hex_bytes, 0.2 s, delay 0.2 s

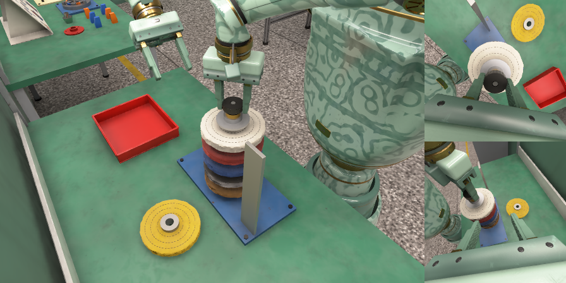R -103 351 599, 37 68 -64, -87 0 -50, 66. L 31 395 518, 1 100 1, -95 0 30, 45. Base. Camera 675, -2 70 72, 100 4 0

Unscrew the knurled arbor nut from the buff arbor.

80080080080080080065F7FD8077F57F980EDAC725800800800
